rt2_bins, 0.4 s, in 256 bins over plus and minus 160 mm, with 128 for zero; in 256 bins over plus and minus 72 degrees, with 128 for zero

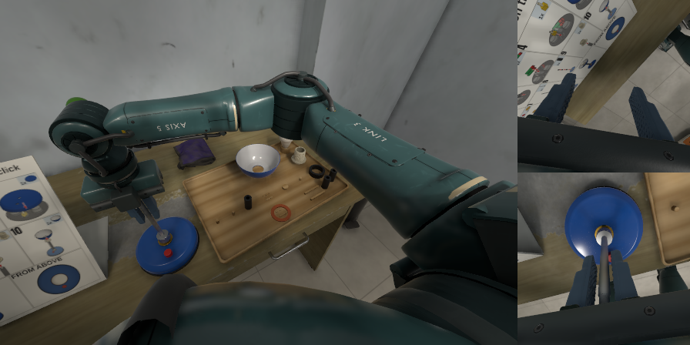R 407 100 145, 1 0 -100, 5 -100 0, 18. L 381 360 300, 1 0 -100, -86 -52 -1, 64. Base. Head -22 45. Camera 105 -30 502, 66 -26 -71, -37 -93 0

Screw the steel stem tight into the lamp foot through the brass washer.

0 128 128 128 127 128 214 212 128 128 128 128 128 128 107 128 128 128 128 128
